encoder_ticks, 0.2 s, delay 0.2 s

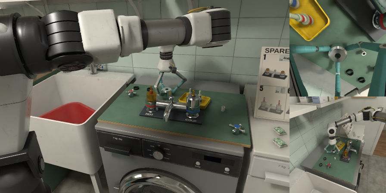R joints 57 87 -72 83 -90 74 112, 417 -585 867, 0 0 -100, 44 90 0, 50, tips 0 -31 169, 27 16 169, -27 16 169. Torso joints 393. Base. Camera -461 -253 1383, 85 -21 -48, -27 -96 -6
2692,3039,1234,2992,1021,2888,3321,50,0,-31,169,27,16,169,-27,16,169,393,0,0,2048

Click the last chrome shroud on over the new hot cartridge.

2705,3052,1250,3009,1022,2919,3303,32,0,-20,167,14,8,166,-14,8,166,393,0,0,2048
